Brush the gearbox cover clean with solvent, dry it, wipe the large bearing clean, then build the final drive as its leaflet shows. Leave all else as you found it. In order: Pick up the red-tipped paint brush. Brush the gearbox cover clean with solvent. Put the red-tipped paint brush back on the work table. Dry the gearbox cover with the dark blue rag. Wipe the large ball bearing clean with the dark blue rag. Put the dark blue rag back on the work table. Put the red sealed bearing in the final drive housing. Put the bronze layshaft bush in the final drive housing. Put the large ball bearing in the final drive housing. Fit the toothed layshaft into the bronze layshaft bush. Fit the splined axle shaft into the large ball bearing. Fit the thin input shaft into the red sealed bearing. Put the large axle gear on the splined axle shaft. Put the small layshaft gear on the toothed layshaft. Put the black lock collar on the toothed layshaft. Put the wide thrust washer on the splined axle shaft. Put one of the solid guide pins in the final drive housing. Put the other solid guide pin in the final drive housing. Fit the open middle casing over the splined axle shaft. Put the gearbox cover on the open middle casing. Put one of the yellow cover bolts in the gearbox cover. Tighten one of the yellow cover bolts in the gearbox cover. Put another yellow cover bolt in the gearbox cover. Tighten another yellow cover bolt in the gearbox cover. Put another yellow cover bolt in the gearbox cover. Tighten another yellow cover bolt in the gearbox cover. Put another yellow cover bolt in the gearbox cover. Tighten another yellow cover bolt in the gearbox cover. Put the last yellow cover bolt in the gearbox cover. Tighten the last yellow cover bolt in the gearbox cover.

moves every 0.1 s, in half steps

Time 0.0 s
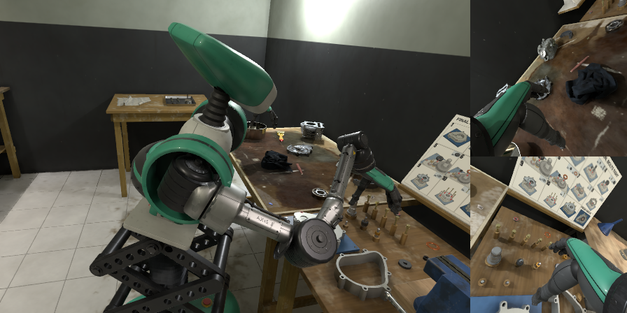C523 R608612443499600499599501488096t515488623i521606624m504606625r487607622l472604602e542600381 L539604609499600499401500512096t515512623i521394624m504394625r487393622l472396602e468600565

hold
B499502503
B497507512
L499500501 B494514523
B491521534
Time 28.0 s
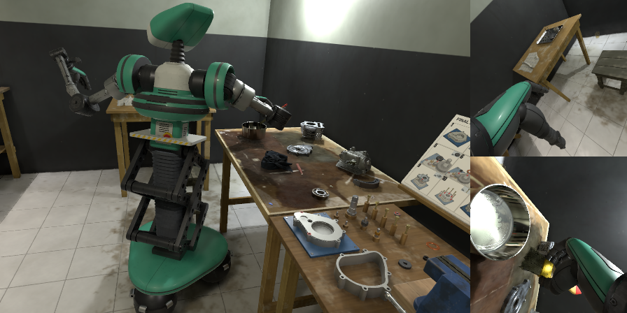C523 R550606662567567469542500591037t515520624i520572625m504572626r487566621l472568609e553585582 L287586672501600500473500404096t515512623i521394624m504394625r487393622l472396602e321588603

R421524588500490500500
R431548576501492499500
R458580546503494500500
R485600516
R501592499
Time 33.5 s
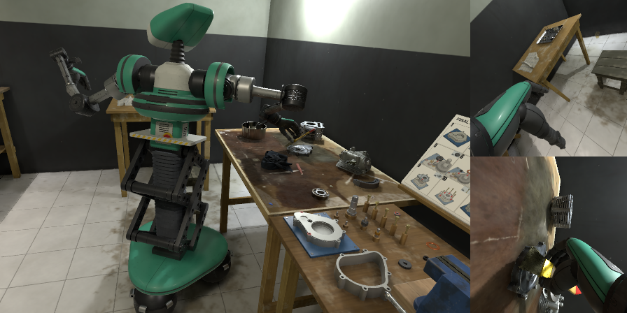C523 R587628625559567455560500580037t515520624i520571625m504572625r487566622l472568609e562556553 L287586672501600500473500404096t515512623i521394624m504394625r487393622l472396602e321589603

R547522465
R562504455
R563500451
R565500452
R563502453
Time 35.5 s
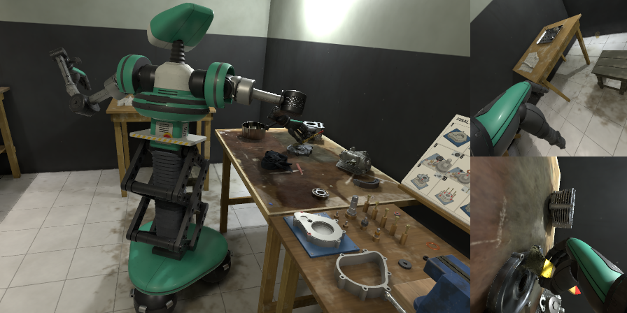C523 R601629628559567455560500580037t515520624i520571625m504572625r487566622l472568609e562562553 L287586672501600500473500404096t515512623i521394624m504394625r487393622l472396602e321589603

R562504452
R565500452
R563498453
R562494455e494444500
R554486462e493454498
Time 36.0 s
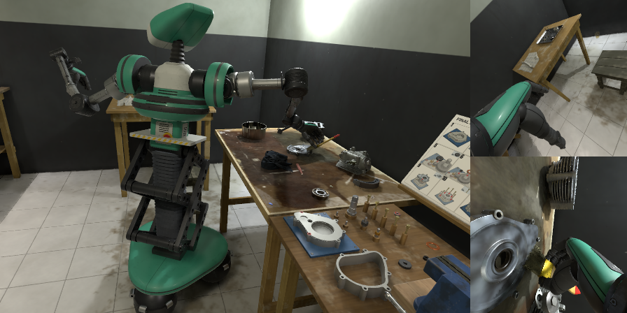C523 R617629616560567455560500580037t515520624i520571625m504572625r487566622l472568609e562541554 L287586672501600500473500404096t515512623i521394624m504394625r487393622l472396602e321589603

R529464484
R499446514
R469458555
R451484583
R448500585
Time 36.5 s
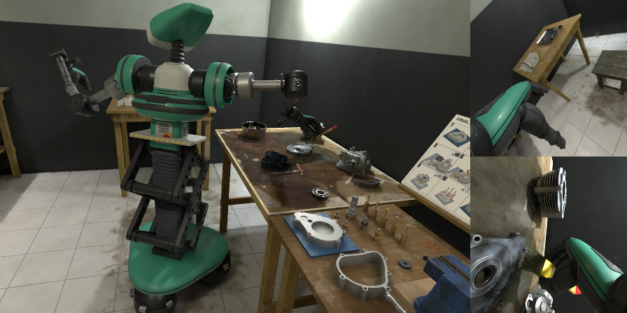C523 R612621627559567455560500580037t515520624i520571625m504572625r487566621l472568609e562543554 L287586672501600500473500404096t515512623i521394624m504394625r487393622l472396602e321589603

R455504579e494674505
R469524555
R484546530
R514546495
R543526469
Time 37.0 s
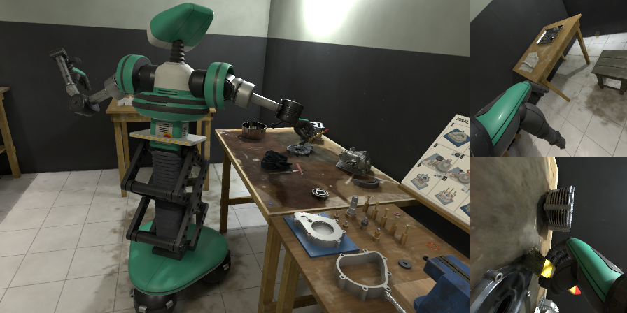C523 R610629635559567455560500580037t515520624i520571625m504572625r487566621l472568609e560572556 L287586672501600500473500404096t515512623i521394624m504394625r487393622l472396602e321589603

R559508455
R562502452
R556490457
R548478464
R532462476
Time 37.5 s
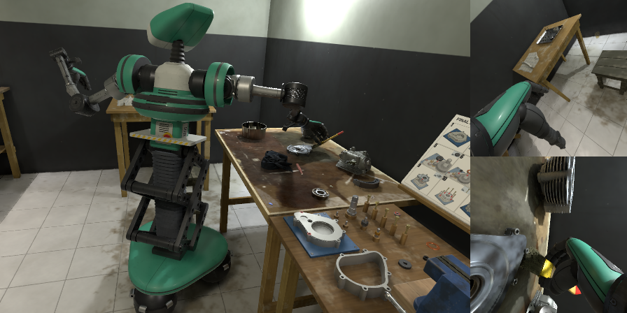C523 R624626624560567455560500580037t515520624i520571625m504572625r487566621l472568609e562554553 L287586672501600500473500404096t515512623i521394624m504394625r487393622l472396602e321589603

R515454487
R504464496
hold
R500498500
hold
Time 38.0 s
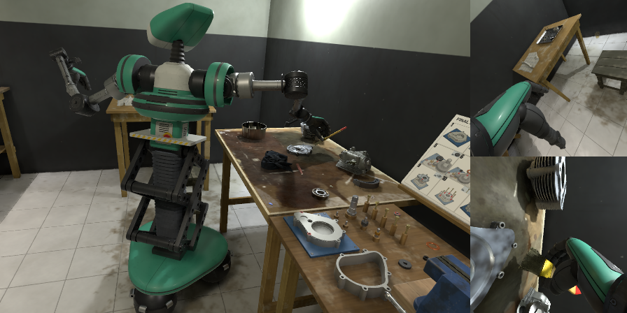C523 R625621623559567455560500580037t515520624i520571625m504572625r487566621l472568609e562543554 L287586672501600500473500404096t515512623i521394624m504394625r487393622l472396602e321589603

R499498501
R484482509
R466462520500498500500
R442442534500496500500
R424432544500496500500
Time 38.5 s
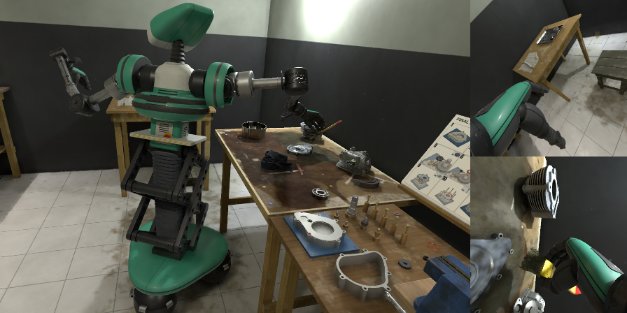C523 R616612628560567457559500581037t515520624i520571625m504572625r487566621l472568609e562539554 L287586672501600500473500404096t515512623i521394624m504394625r487393622l472396602e321589603

R427446542500496500500
R443474533499496501500
R455490525499496501500
R459494524500496500500e507556499
R461492522e500600492
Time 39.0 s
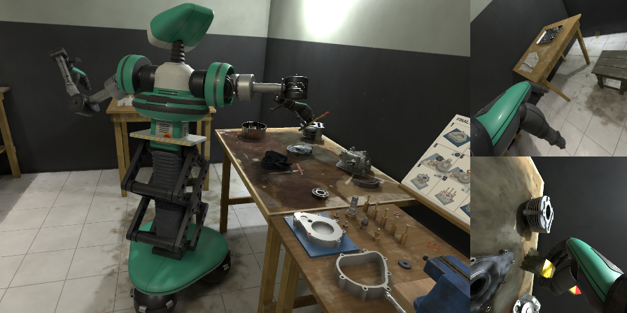C523 R602606637562567459555500583037t515520624i520571625m504572625r487566621l472568609e563546554 L287586672501600500473500404096t515512623i521394624m504394625r487393622l472396602e321589603

R440496533500494500500e490650501
R410496552500490500500e480652532
R391500564499488499500
R385498569499488499500
R386498568500488500500
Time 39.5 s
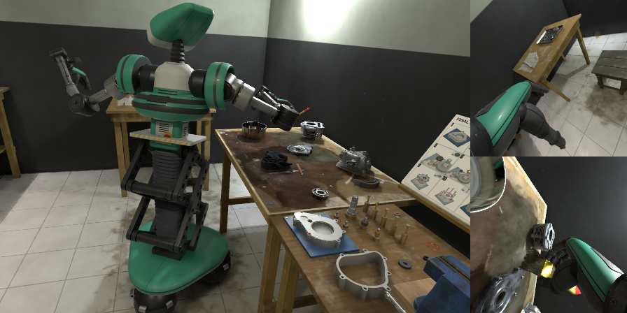C523 R578606651565567464548500588037t515520624i520571625m504572625r487566621l472568609e558580564 L287586672501600500473500404096t515512623i521394624m504394625r487393622l472396602e321588603

R388498567500488500500
R389500565500488500500
R389504565500488500500
R397524562500490500500
R407552555500492500500
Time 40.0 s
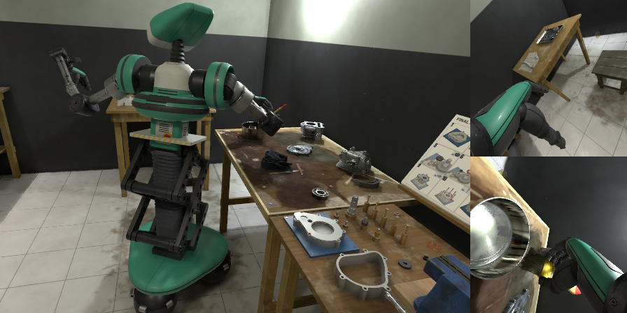C523 R549609669568567471539500592037t515520624i520571625m504572625r487566621l472568609e546594586 L287586672501600500473500404096t515512623i521394624m504394625r487393622l472396602e321588603

R426576543500494500500
R449592530e465530518
R468586518
R478564512t502539486
R487534506
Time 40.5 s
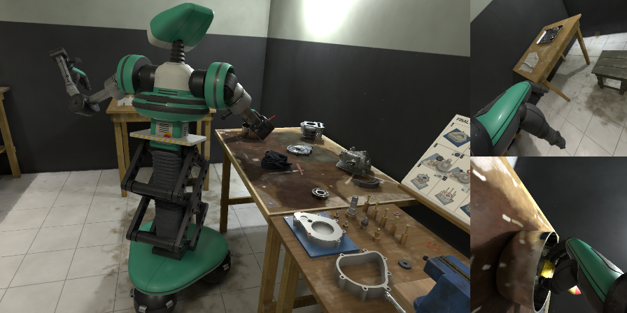C523 R538629675569567472537500593037t515520624i520571625m504572625r487566621l472568609e537602592 L287586672501600500473500404096t515512623i521394624m504394625r487393622l472396602e321589603

R496514501
hold
hold
R500474500
R500448500
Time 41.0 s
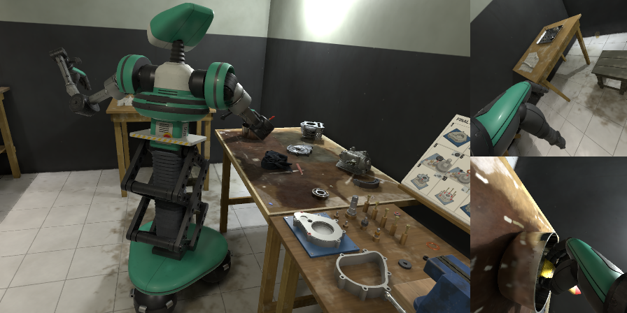C523 R538626675569567472537500593037t514520624i520571625m504572625r487566621l472568609e536602592 L287586672501600500473500404096t515512623i521394624m504394625r487393622l472396602e321589603

R500428500
R504424496
R520428487500502500500
R544436477
R573454461500506500500e544470462
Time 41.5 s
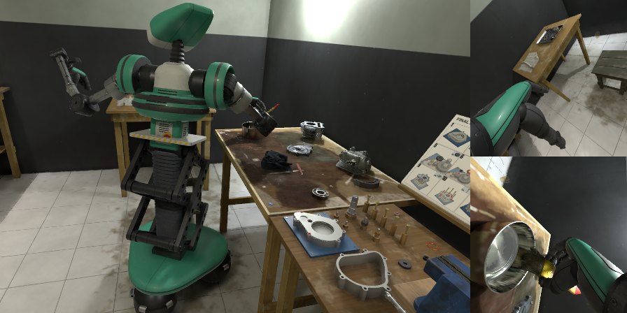C523 R544608672569567472538500592037t514520624i520571625m504572625r487566621l472568609e541597593 L287586672501600500473500404096t515512623i521394624m504394625r487393622l472396602e321589603

R593470448500510500500e552468442
R605486443500512500500e550468430
R606494441500514500500e545466427
R606498441499514499500
R606498441499514499500
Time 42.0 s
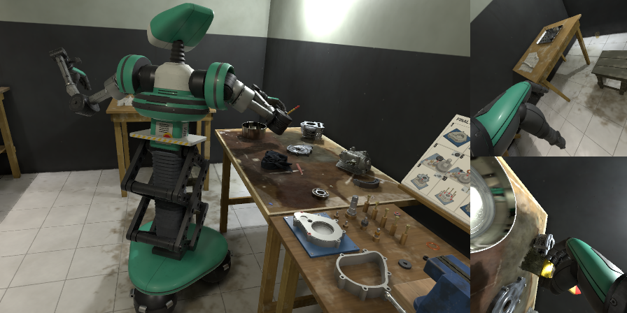C523 R572606656565567464548500587037t514520624i520571625m504572625r487566621l472568609e553588575 L287586672501600500473500404096t515512623i521394624m504394625r487393622l472396602e321589603

R608498443500516500500
R608500443500516500500
R605508443500514500500
R599520445500512500500
R581544456500508500500e511456458
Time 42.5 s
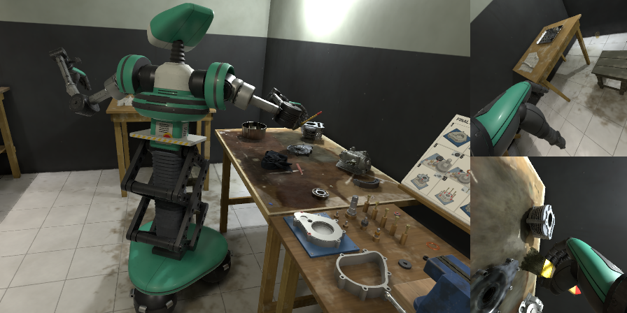C523 R599609641560567456559500581037t514520624i520571625m504572625r487566621l472568609e559576559 L287586672501600500473500404096t515512623i521394624m504394625r487393622l472396602e321589603

R560564467501504499500
R538562479
R522548488
R509524495500500500500
hold
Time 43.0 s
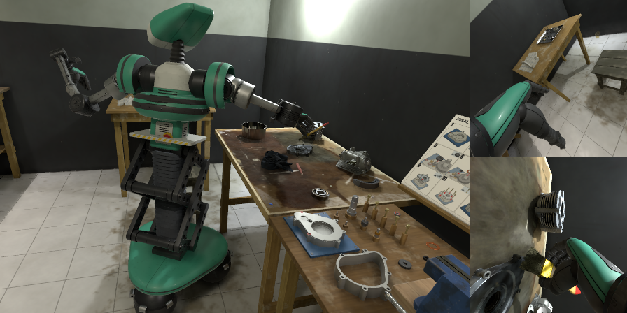C523 R606621637559567455560500580037t514520624i520571625m504572625r487566621l472568609e559573555 L287586672501600500473500404096t515512623i521394624m504394625r487393622l472396602e321589603

hold
hold
R500500500
R501514499
R503536497
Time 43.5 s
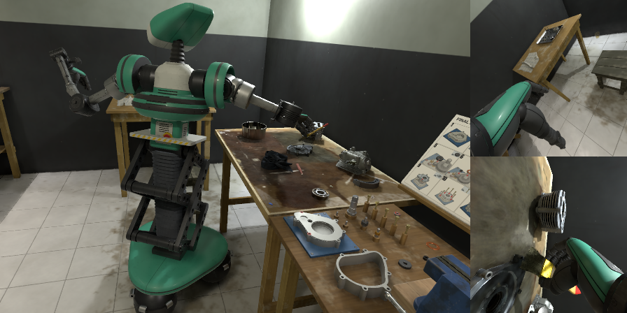C523 R606623637559567455560500580037t514520624i520571625m504572625r487566621l472568609e559574555 L287586672501600500473500404096t515512623i521394624m504394625r487393622l472396602e321588603

R513546491
R529538479
R547524465
R557510456
R562500452
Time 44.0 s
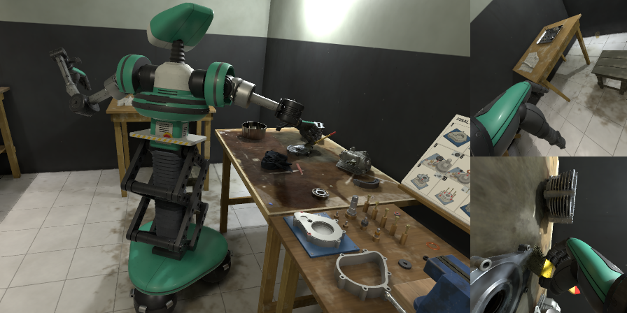C523 R617630629559567455560500580037t514520624i520571625m504572625r487566622l472568609e559571552 L287586672501600500473500404096t515512623i521394624m504394625r487393622l472396602e321588603

R559492455e520400498
R540476469e520356531
R508452490e509350549
R471444504
R431466519
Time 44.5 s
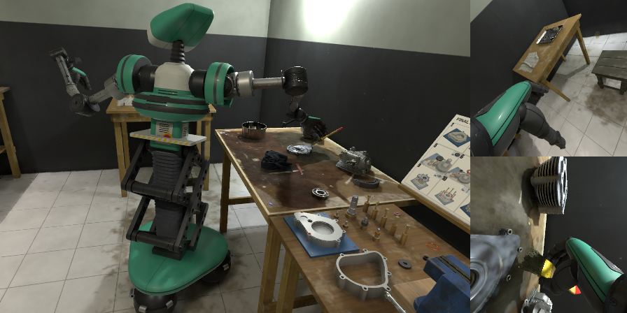C523 R619621625560567456560499580037t514520624i520571625m504572625r487566622l472568609e562540558 L287586672501600500473500404096t515512623i521394624m504394625r487393622l472396602e321589603

R402490529e503516500
R395500533e507538505
R405506529e506524522
R425522522e503496545
R454534512
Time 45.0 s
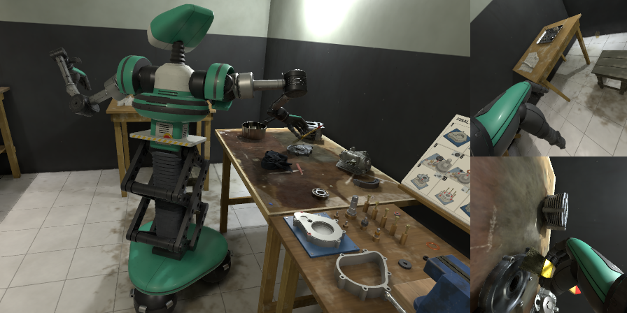C523 R596624632560567456560500580037t514520624i520571625m504572625r487566622l472568609e563543562 L287586672501600500473500404096t515512623i521394624m504394625r487393622l472396602e321589603

R490542495
R522536480
R540520469
R545502467e498558426
R544500471e485608400
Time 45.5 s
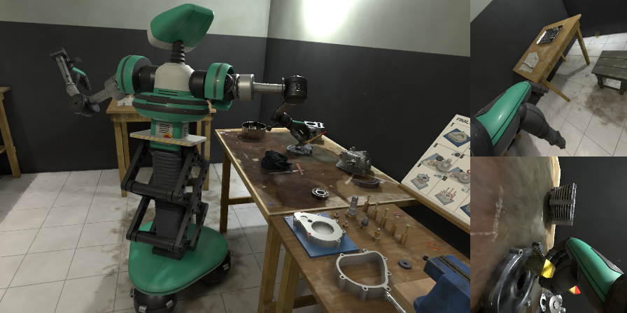C523 R603629627559567455560500580037t514520624i520571625m504572625r487566622l472567609e563549558 L287586672501600500473500404096t515512623i521394624m504394625r487393622l472396602e321589603

R548500464e471622402
R557504453e465594423
R566500448
R562490455
R548470464
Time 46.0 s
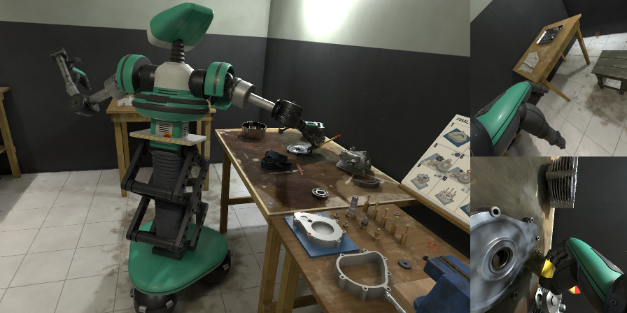C523 R617628615559567455560500580037t514520624i520571625m504572625r487566622l472567609e556570539 L287586672501600500473500404096t515512623i521394624m504394625r487393622l472396602e321588603

R521454478
R473456503
R432470524e504494504
R408484535e515482519
R396494540
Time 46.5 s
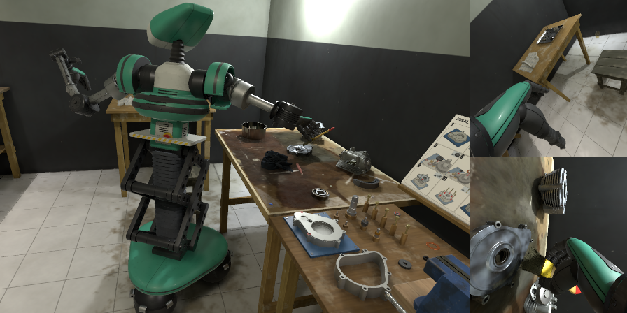C523 R605621619559567456560500580037t514520624i520571625m504572625r487566622l472567609e554570537 L287586672501600500473500404096t515512623i521394624m504394625r487393622l472396602e321589603

R392500541
R400506539
R427526526
R461542511
R502542490
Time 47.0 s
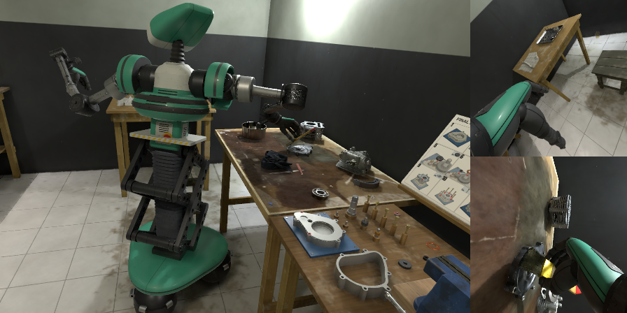C523 R587626626560566456560499580037t514520624i520571625m504572625r487566622l472567609e562555553 L287586672501600500473500404096t515512623i521394624m504394625r487393622l472396602e321589603

R529532476e485554457
R549520461
R562506452
R566500448
R566498451
